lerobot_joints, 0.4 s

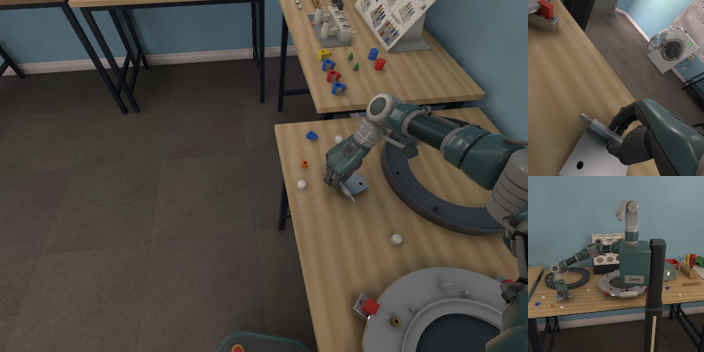R joints 74 33 -98 59 120 -78 -109, 556 -154 828, 4 -6 -100, -60 80 -7, 13, tips 15 36 124, 24 64 125, 6 64 125, -10 40 61, -21 40 54. Torso joints 730. Base. Camera 127 6 1440, 56 7 -82, 13 -99 0
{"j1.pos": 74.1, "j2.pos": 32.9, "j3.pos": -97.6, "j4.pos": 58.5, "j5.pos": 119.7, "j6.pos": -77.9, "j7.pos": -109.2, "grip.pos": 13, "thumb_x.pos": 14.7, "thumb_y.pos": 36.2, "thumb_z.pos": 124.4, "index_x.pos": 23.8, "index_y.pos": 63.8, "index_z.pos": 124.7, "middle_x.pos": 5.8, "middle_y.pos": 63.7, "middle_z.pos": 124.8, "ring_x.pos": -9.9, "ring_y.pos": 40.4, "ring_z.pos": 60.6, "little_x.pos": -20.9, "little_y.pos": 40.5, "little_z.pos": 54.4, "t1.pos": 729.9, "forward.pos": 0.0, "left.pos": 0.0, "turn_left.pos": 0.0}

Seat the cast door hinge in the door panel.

{"j1.pos": 77.8, "j2.pos": 49.9, "j3.pos": -97.2, "j4.pos": 79.6, "j5.pos": 119.9, "j6.pos": -68.4, "j7.pos": -88.8, "grip.pos": 0, "thumb_x.pos": 16.8, "thumb_y.pos": 55.9, "thumb_z.pos": 116.8, "index_x.pos": 22.8, "index_y.pos": 56.4, "index_z.pos": 122.2, "middle_x.pos": 5.4, "middle_y.pos": 54.5, "middle_z.pos": 121.1, "ring_x.pos": -9.9, "ring_y.pos": 41.4, "ring_z.pos": 57.6, "little_x.pos": -21.4, "little_y.pos": 41.6, "little_z.pos": 51.6, "t1.pos": 731.2, "forward.pos": 0.0, "left.pos": -0.1, "turn_left.pos": 0.0}
